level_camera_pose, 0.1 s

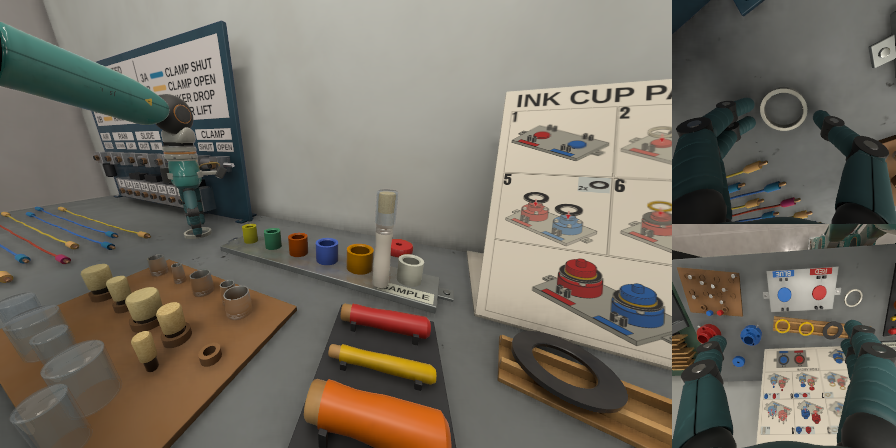R 387 -97 -110, 2 100 0, -90 2 44, 126, tips 0 -75 146, 12 74 147, -12 74 147. L -331 182 500, -1 100 1, 53 1 -85, 65, tips 0 42 146, 12 -40 146, -12 -40 146. Base. Head 26 20. Camera 209, 0 34 94, 100 0 0
R597476223502600500410502544126t500500500i500500500m500500500 L417546375499600501553501415065t500500500i500500500m500500500 B500500500 E500500

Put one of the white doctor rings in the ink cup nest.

L417548375499600501553501415065
